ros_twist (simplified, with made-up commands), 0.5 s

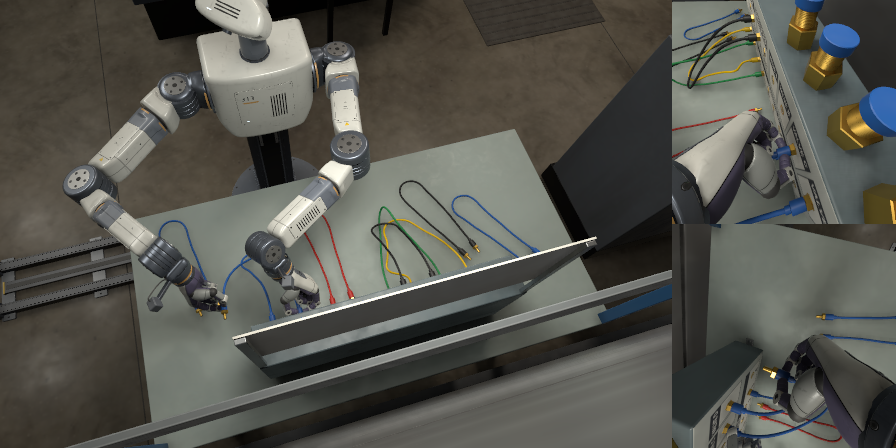R 649 -221 162, 45 79 -42, 0 -46 -89, 2, tips 18 34 106, 18 58 108, 7 45 63, -10 42 56, -22 42 51. L 716 -52 157, 58 -31 -76, 1 -93 38, 2, tips 17 -34 106, 18 -58 110, 7 -45 63, -10 -42 56, -22 -41 51. Base. Camera 982 -61 1350, -37 13 -92, 27 96 2

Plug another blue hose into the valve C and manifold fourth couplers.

right_twist: {linear: {x: 0.009, y: 0.044, z: -0.073}, angular: {x: 0.02, y: 0.03, z: 0.00}}
right_gripper: {position: 0.000}
right_thumb: {thumb_x: 0.000, thumb_y: 0.000, thumb_z: 0.000}
right_index: {index_x: 0.000, index_y: 0.000, index_z: 0.000}
right_middle: {middle_x: 0.000, middle_y: 0.000, middle_z: 0.000}
right_ring: {ring_x: 0.000, ring_y: 0.000, ring_z: 0.000}
right_little: {little_x: 0.000, little_y: 0.000, little_z: 0.000}
left_twist: {linear: {x: -0.002, y: 0.001, z: -0.001}, angular: {x: 0.00, y: 0.00, z: 0.00}}
left_gripper: {position: 0.000}
left_thumb: {thumb_x: -0.007, thumb_y: 0.032, thumb_z: 0.023}
left_index: {index_x: -0.011, index_y: -0.035, index_z: 0.029}
left_middle: {middle_x: 0.000, middle_y: 0.000, middle_z: 0.000}
left_ring: {ring_x: 0.001, ring_y: -0.002, ring_z: -0.001}
left_little: {little_x: 0.000, little_y: 0.000, little_z: 0.000}
cmd_vel: {linear: {x: 0.000, y: 0.000}, angular: {z: 0.000}}
